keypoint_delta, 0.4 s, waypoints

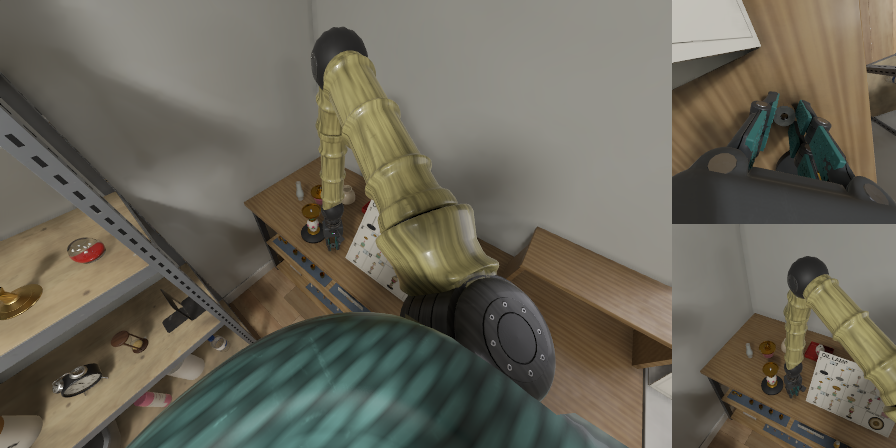R -14 848 596, 0 100 0, -99 0 -16, 25. Base. Head -39 50. Camera 877, 0 76 65, 100 0 0

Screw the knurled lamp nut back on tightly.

R499484499492501500508501502 B500500500 E500500
